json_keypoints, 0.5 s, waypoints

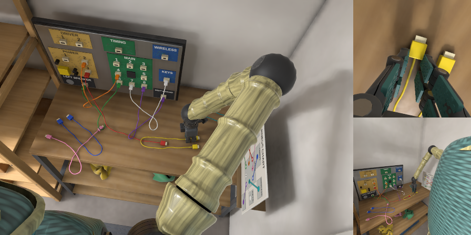R 585 -496 781, -1 -11 -99, -100 10 0, 21. Camera 33 -214 1954, 49 -17 -85, -21 -98 8
{"arm": {"points": [586.1, -482.6, 900.2, 605.1, -498.3, 781.0, 564.5, -494.2, 780.9]}}

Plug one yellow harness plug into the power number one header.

{"arm": {"points": [560.7, -396.0, 1069.9, 571.6, -407.3, 950.5, 551.7, -409.7, 950.6]}}
